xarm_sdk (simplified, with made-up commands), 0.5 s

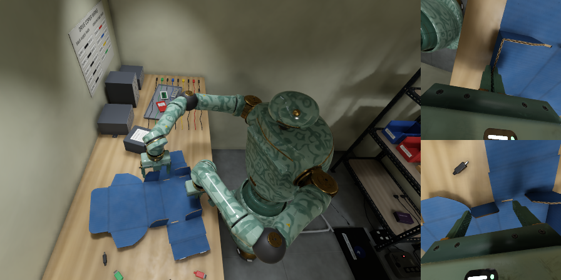R 624 -127 913, 6 -1 -100, -99 10 -6, 92. L 490 33 904, -1 -14 -99, 99 -10 1, 3. Base. Camera 696 425 1714, -34 -60 -73, -91 40 10
right.set_servo_cartesian([623.8, -126.6, 913.2, -176.6, -0.3, -95.8])
right.set_gripper_position(709)
left.set_servo_cartesian([490.3, 33.2, 904.1, 179.5, 8.1, 84.1])
left.set_gripper_position(21)
base.move(0.0, 0.0, 0.0)

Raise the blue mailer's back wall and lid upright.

right.set_servo_cartesian([587.6, -120.6, 933.3, -184.4, -0.2, -96.0])
right.set_gripper_position(696)
left.set_servo_cartesian([491.9, 32.9, 890.0, 179.8, 7.8, 84.7])
left.set_gripper_position(0)
base.move(-0.1, -0.1, 0.0)
